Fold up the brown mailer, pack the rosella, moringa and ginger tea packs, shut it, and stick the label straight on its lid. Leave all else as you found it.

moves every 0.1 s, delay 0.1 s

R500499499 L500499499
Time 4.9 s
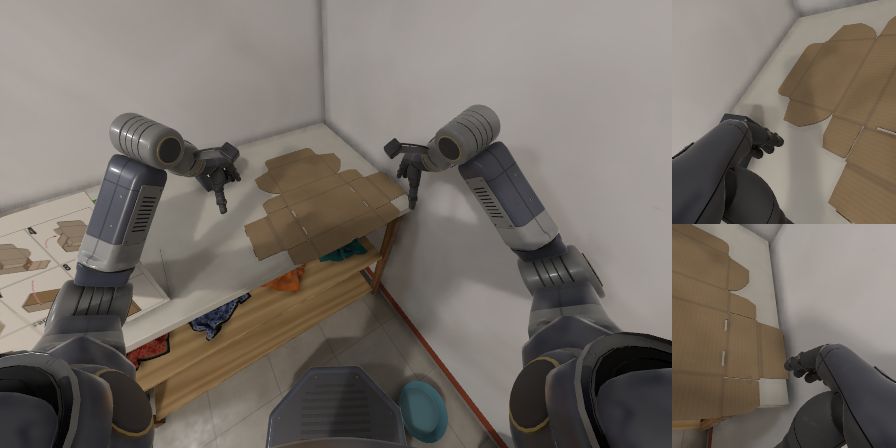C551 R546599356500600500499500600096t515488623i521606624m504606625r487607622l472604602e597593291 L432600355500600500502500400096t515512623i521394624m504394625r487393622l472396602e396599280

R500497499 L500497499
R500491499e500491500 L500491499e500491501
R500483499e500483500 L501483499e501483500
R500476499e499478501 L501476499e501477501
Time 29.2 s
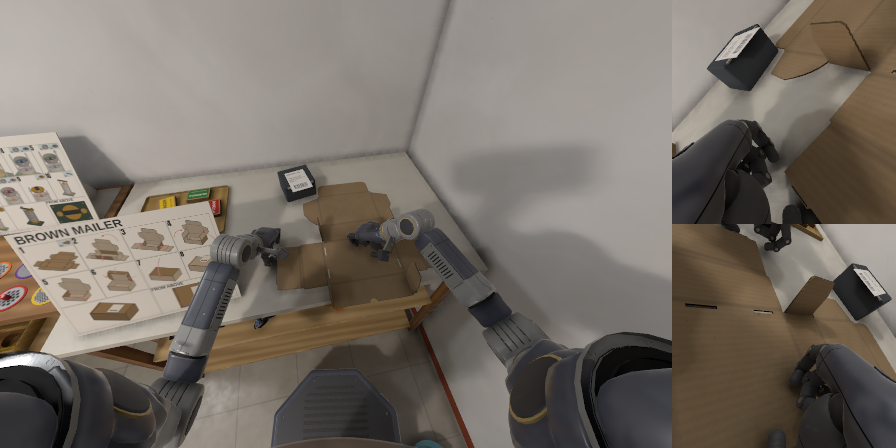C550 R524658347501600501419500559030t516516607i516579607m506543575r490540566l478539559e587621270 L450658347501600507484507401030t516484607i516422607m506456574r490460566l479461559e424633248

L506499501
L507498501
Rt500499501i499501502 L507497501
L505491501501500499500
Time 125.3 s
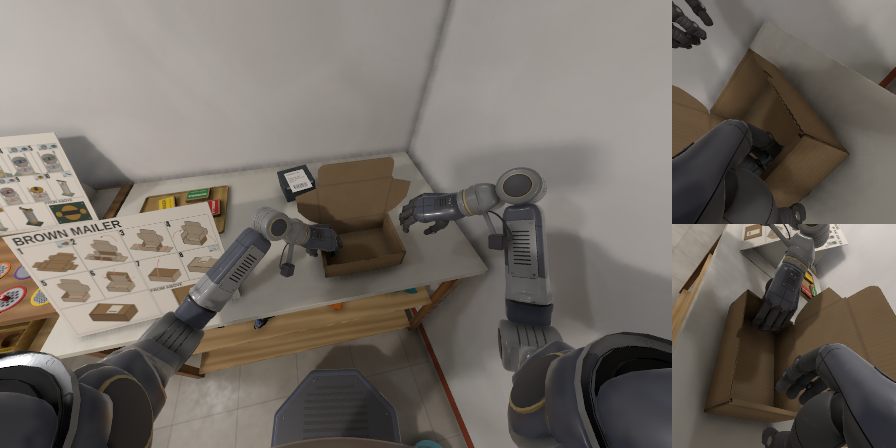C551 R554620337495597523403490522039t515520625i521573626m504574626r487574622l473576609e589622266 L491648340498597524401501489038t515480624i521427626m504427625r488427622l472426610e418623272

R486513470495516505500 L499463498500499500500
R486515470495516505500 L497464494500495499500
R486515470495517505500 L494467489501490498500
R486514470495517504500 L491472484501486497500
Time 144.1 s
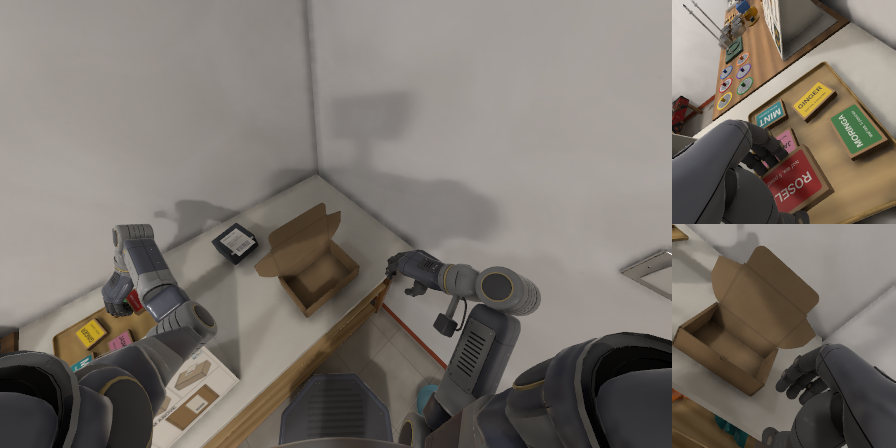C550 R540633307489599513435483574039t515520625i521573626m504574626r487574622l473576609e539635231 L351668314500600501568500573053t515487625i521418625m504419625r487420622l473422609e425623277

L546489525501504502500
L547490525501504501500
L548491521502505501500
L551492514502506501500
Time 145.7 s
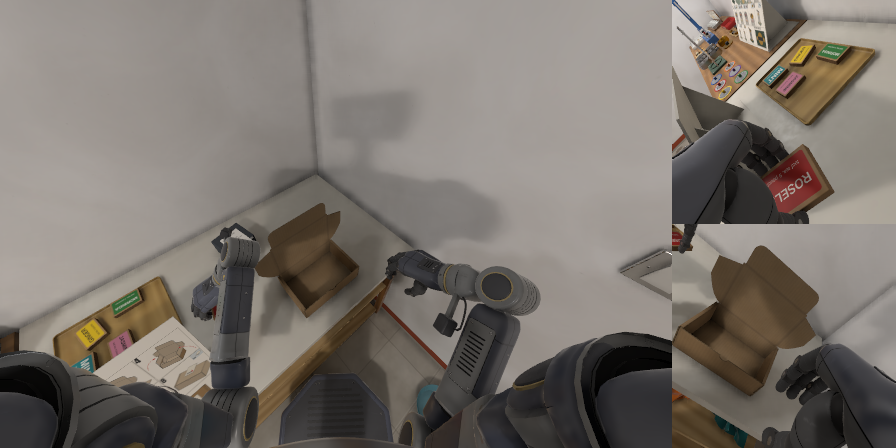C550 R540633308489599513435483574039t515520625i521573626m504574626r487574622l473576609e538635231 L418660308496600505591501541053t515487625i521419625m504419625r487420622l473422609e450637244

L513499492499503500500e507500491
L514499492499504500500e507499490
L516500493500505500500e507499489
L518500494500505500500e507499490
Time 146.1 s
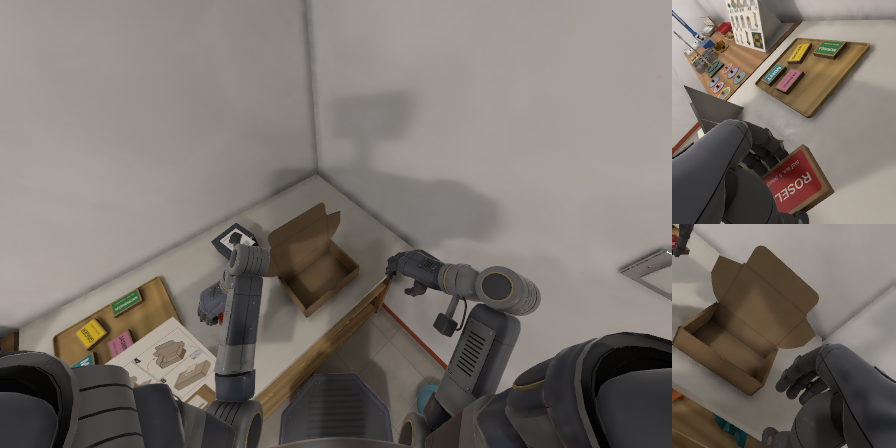C550 R540633308489599513435483574039t515520625i521573626m504574626r487574622l473576609e538635231 L424659304496600505593502536053t515487625i521419625m504419625r487420622l473422609e453637239

L519500494499505500500e507499491
L520500494499505500500e509499491
L520500495500506500500e508499490
L523500496500508500500e511498490
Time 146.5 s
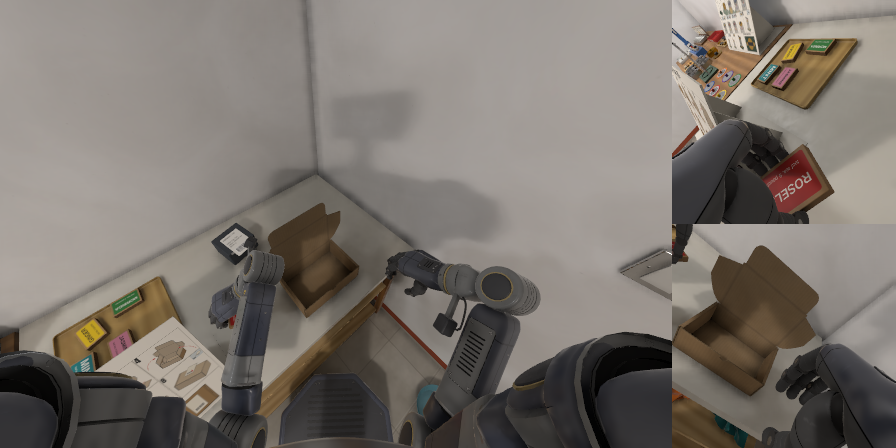C550 R540633308489599513435483574039t515520625i521573626m504574626r487574622l473576609e538635231 L432660302496600505596502529053t515487625i521419625m504419625r487420622l473422609e455636235

L535500500499512500500e523495489
L545500505499516501500e535491489
L545501513499518501500e533491494
L541502519499519500500e524493501
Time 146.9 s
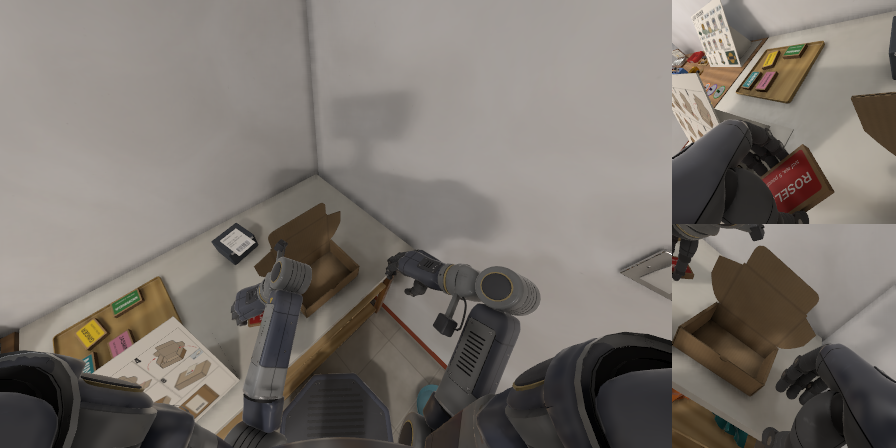C550 R540633308489599513435483574039t515520625i521573626m504574626r487574622l473576609e538635232 L449660304496600504600503509053t515487625i521419625m504419625r487420622l473422609e465634230

L535502524499519499500e519495507
L532502528500518499500e518495510
L530503530500518499500e518494512
L529503530499519499500e516493512
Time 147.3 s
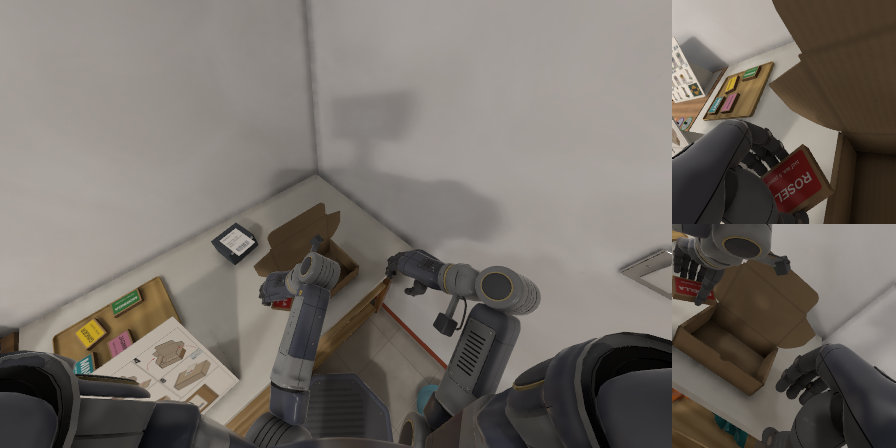C550 R540633308489599513435483574039t515520625i521573626m504574626r487574622l473576609e538635232 L462661313498600503599503484053t515487625i521419625m504419625r487420622l473422609e475631233

L529503530499519500500e512494514
L529503531500519500500e510495516
L528503531500519499500
L528503531499518499500
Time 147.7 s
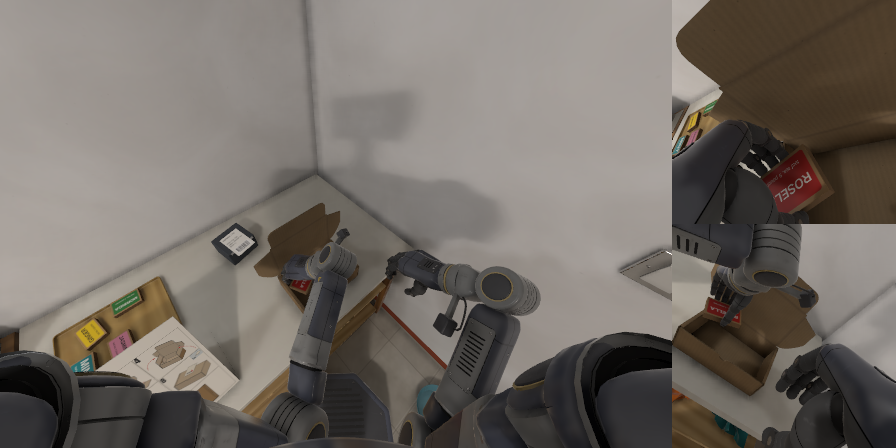C550 R540633308489599513435483574039t515520625i521573626m504574626r487574622l473576609e538635231 L477662329498600502588502453053t515487625i521419625m504419625r487420622l473422609e481628239

L529503530499518499500
L529503530500518499500
L526503528500517499500
L521502522500514499500
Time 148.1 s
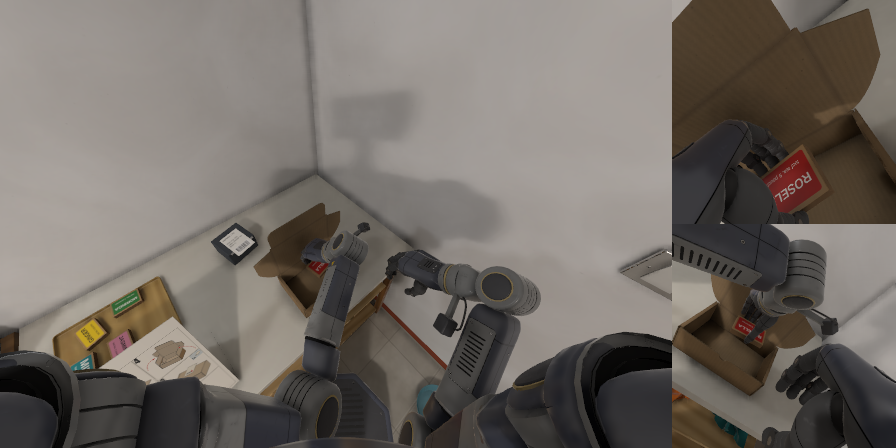C551 R540633308489599513435483574039t515520625i521573626m504574626r487574622l473576609e538635231 L489664341499600500575501433053t515487625i521419625m504419625r487420622l473422609e487624247

L511501511500508499500
hold
hold
hold
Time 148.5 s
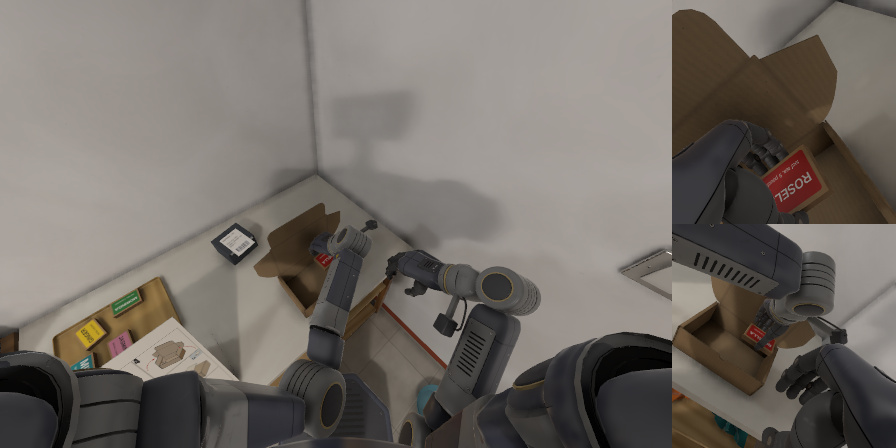C551 R540633307489599513435483574039t515520625i521573626m504574626r487574622l473576609e538635231 L495664347500600500565500424053t515487625i521419625m504419625r487420622l473422609e489622251

L499500499
L499505499
L499518499
L499531499
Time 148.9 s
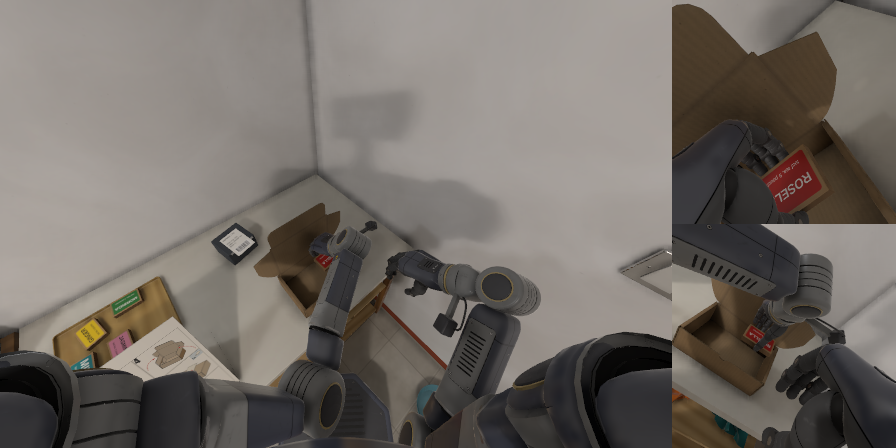C550 R540633307489599513435483574039t515520625i521573626m504574626r487574622l473576609e538635231 L495665347500600500565500424053t515487625i521419625m504419625r487420622l473422609e488622251

L499538499e494504501
L499538499e495503502
L499532498e495502503
L499525499e496501503
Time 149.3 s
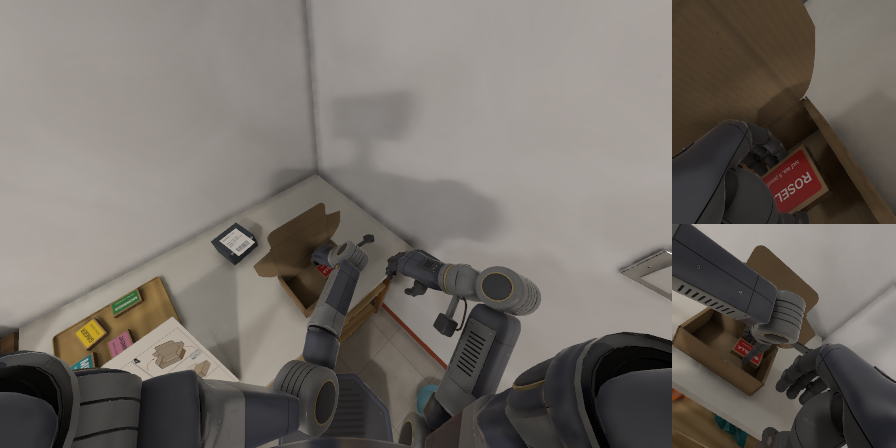C551 R540633307489599513435483574039t515520625i521573626m504574626r487574622l473576609e538635231 L495683347500600500565500424053t515487625i521419625m504419625r487420622l473422609e486624252

L499521499
L500518499
L500509499
L500502499
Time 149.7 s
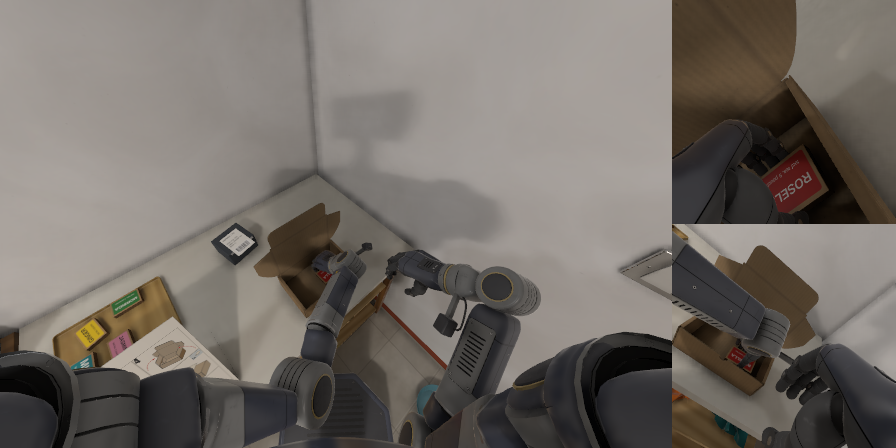C551 R540633307489599513435483574039t515520625i521573626m504574626r487574622l473576609e538635231 L494691347500600500565500424053t515487625i521419625m504419625r487420622l473422609e484625253

hold
L499499499
hold
hold
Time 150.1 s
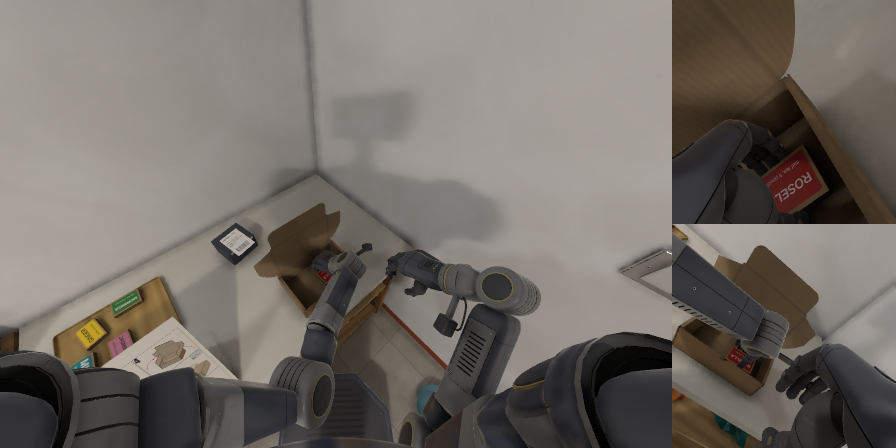C550 R540633307489599513435483574039t515520625i521573626m504574626r487574622l473576609e538635231 L494692347500600500565500424053t515487625i521419625m504419625r487420622l473422609e484625254

L498499500
hold
L498500499
L499500499
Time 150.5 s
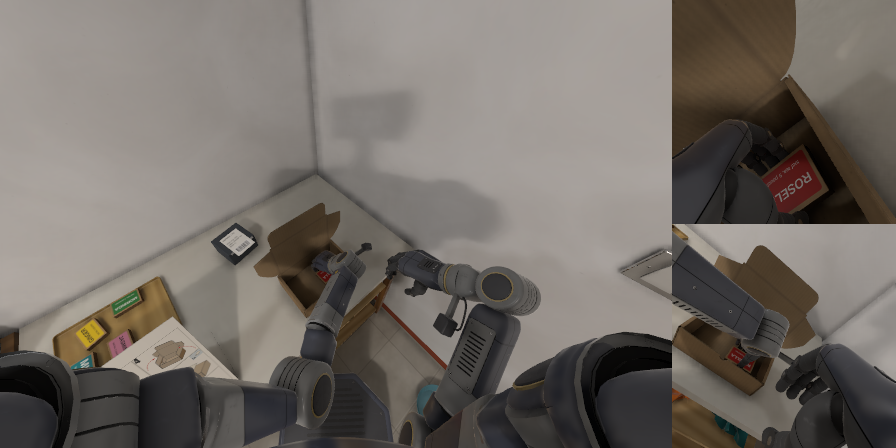C551 R540633307489599513435483574039t515520625i521573626m504574626r487574622l473576609e538635231 L494692347500600500565500424053t515487625i521419625m504419625r487420622l473422609e484625254

hold
Li500505500
Lt500495500i500502500m500502500r500501500
Lt500501500i500499500m500499500r500499500
Lt500502500i500498500m500498500r500498500l500498500
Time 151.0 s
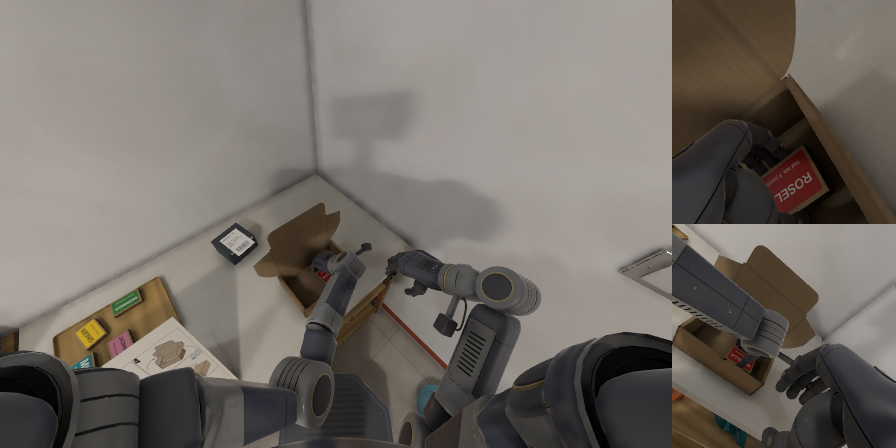C551 R540633307489599513435483574039t515520625i521573626m504574626r487574622l473576609e538635231 L494692347500600500565500424054t515488625i521418625m504419625r487420622l473422609e484625254

Lt500503500i500497500m500497500r500497500l500496500
Lt500503500i500496500m500496500r500496500l500495500
Lt500509500i500491500m500491500r500490500l500490500
Lt500510500i500492500m500491500r500490500l500490499
Lt500507500
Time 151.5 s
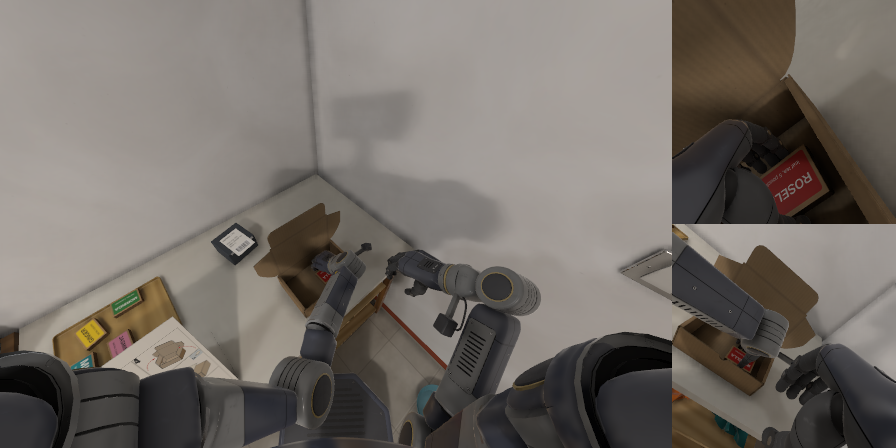C551 R540633307489599513435483574039t515520625i521573626m504574626r487574622l473576609e538635231 L494692347500600500565500424062t515491625i521414625m504415625r487415622l473417609e484625254

Lr500497500l500495498
hold
hold
L499499499
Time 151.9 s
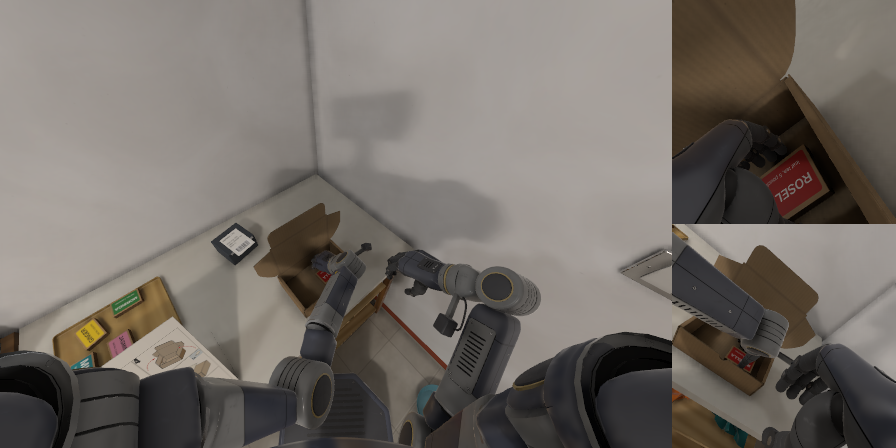C551 R540633307489599513435483574039t515520625i521573626m504574626r487574622l473576609e538635231 L494692347500600500565500424078t515500625i521407625m504407625r487406622l473407608e484625254

L499488499
L499473499
L500461499
L499455498
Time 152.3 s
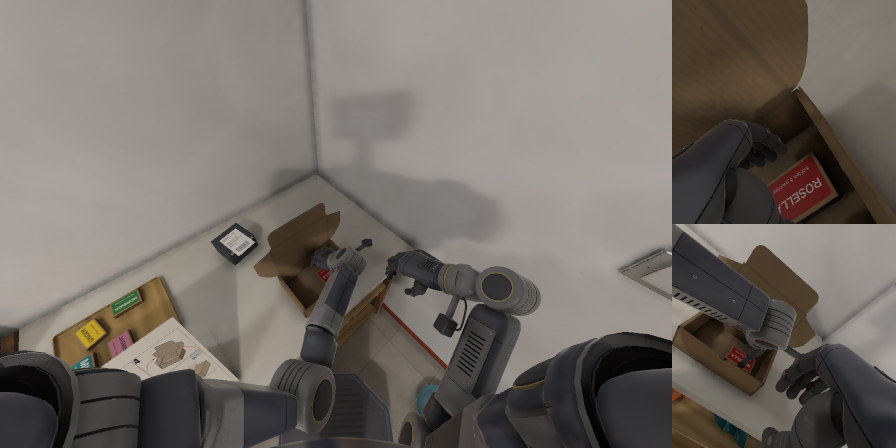C551 R540633307489599513435483574039t515520625i521573626m504574626r487574622l473576609e538635231 L494684347500600500565500424078t515500625i521407625m504407625r487406622l473407608e484625252

L493455492501500501500e505499489
L485460483
L476469473502500502500
L470477466503500503500
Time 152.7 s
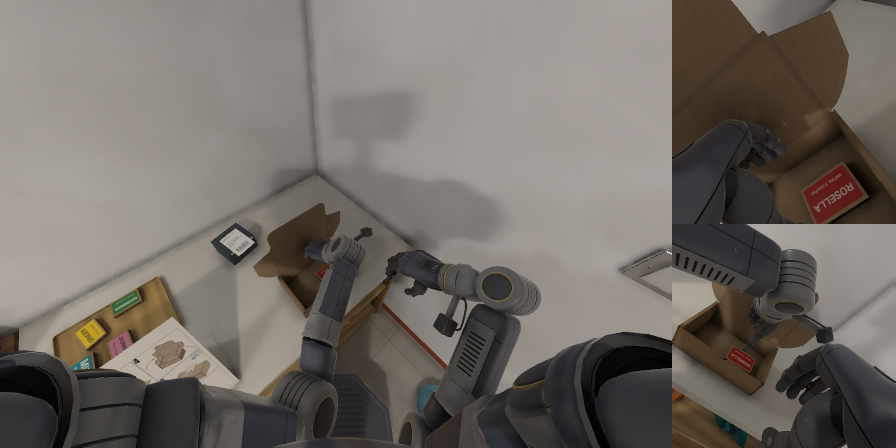C551 R540633307489599513435483574039t515520625i521573626m504574626r487574622l473576609e538635231 L491667344499600501565501424078t515500625i521407625m504407625r487406622l473407608e485625247

L466482463503500503500
L465484463503500503500
L466483464503500504500
L466482464503500504500e427512495
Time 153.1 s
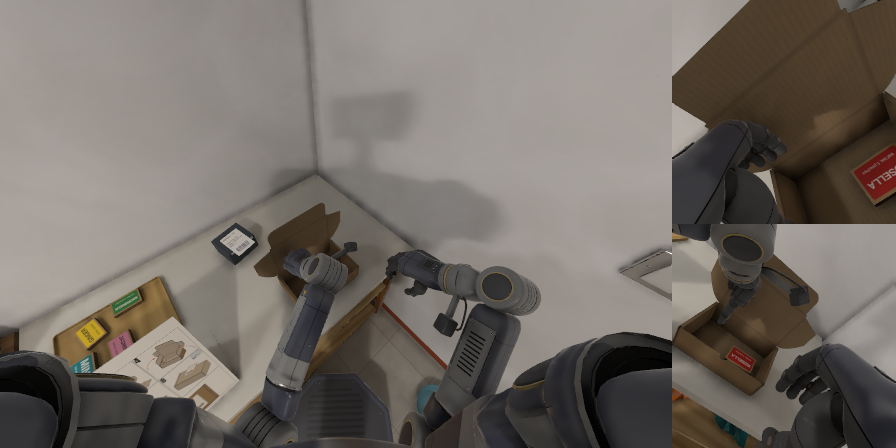C550 R540633308489599513435483574039t515520625i521573626m504574626r487574622l473576609e538635232 L475657327495600507565509424078t515500625i521407625m504407625r487406622l473407608e468634236

L466483464503499503500e419506502
L465485463503499503500e426497500
L464485465503500503500e434490495
L460487468502500503500e438483491
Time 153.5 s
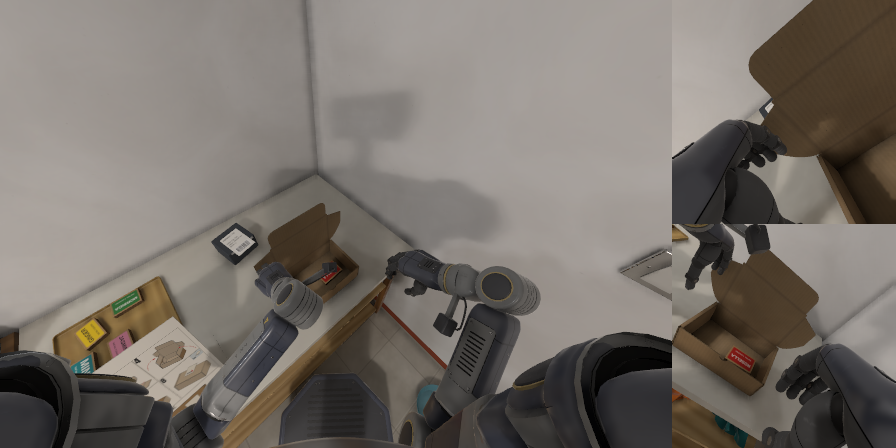C550 R540633308489599513435483574039t515520625i521573626m504574626r487574622l473576609e538635231 L462650314491599513564516425078t515500625i521407625m504407625r487406622l473407608e435636235

L456489479501499503500e444479489
L452492491501499502500e454477483
L450496503e465478478
L450500511e476481477
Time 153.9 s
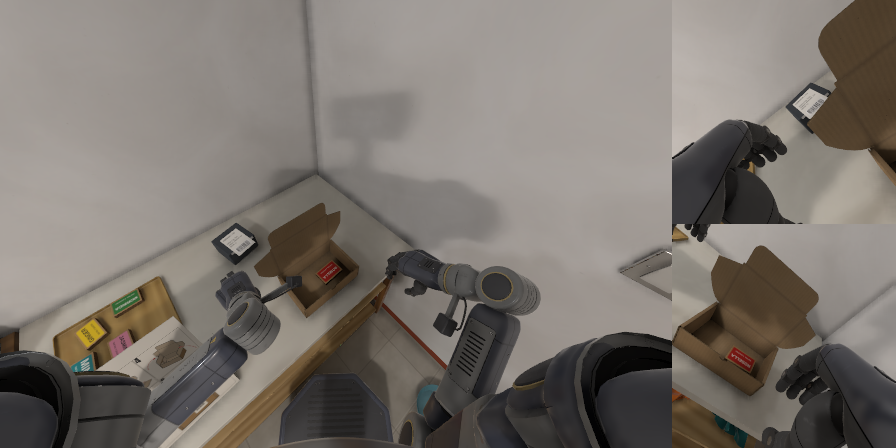C550 R540633308489599513435483574039t515520625i521573626m504574626r487574622l473576609e538635232 L441645306487598516564521426078t515500625i521407625m504407625r487406622l473407608e411627230

L451502513499499500500e483483479
L451505511499499499500e485482478
L450508508499500499500e486481478
L449509505499500499500e487481480
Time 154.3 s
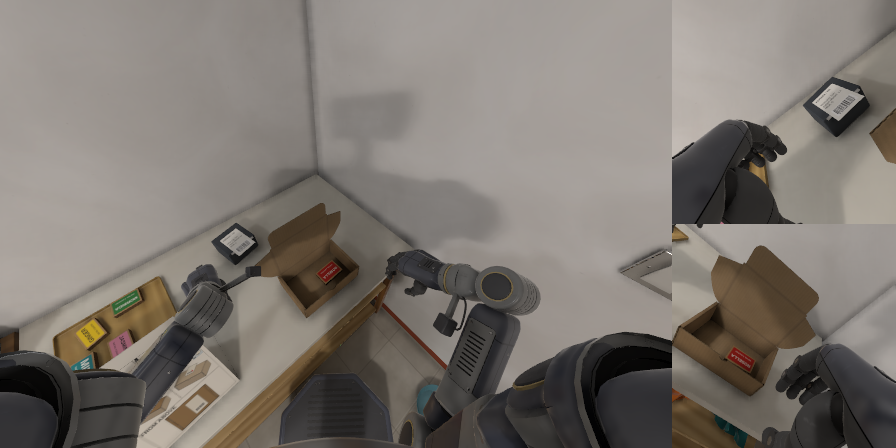C550 R540633308489599513435483574039t515520625i521573626m504574626r487574622l473576609e539635232 L422646311488598514565519426078t515500625i521407625m504407625r487406622l473407608e402619220

L450510504499500499500e488482484
L450510503499499498500e489483488
L450510503498499498500e488483491
L450510503498500499500e488484495
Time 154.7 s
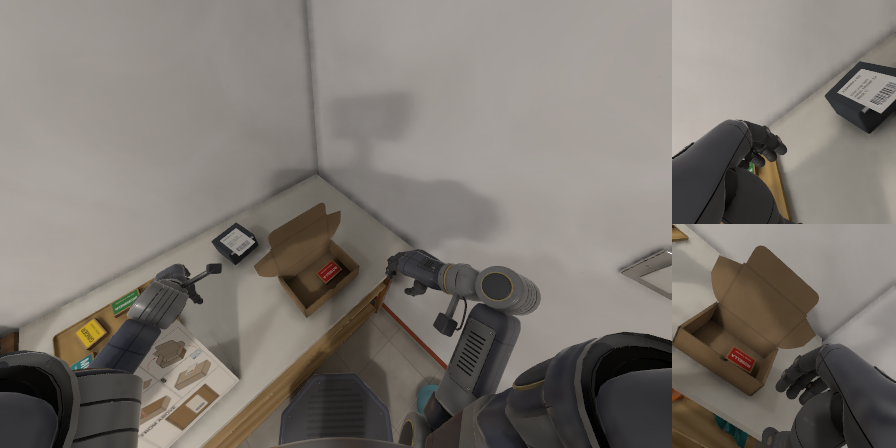C550 R540633308489599513435483574039t515520625i521573626m504574626r487574622l473576609e539635232 L399651314490599512565515426078t515500625i521407625m504407625r487406622l473407608e396611213

L451510503498500499500e495493498
L451511502498499498500e497498501
L451511503e499501505
L450510503499500499500e496499508
